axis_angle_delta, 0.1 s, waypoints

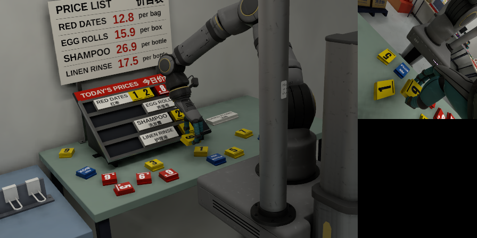R 388 54 74, 16 1 -99, -99 4 -16, 35, tips 13 15 104, 18 62 105, 4 63 105. Base. Camera -640 706 574, 81 -48 -34, -53 -84 -7

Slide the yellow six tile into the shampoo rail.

position: 4.1 -3.5 2.0; rotation: 0.21 -0.27 -0.94 26.6; gripper: 2.2; thumb: 0.1 1.5 -0.3; index: -0.1 -0.9 -0.1; middle: 0.0 -0.5 -0.1
base: 0.0 0.1 0.0
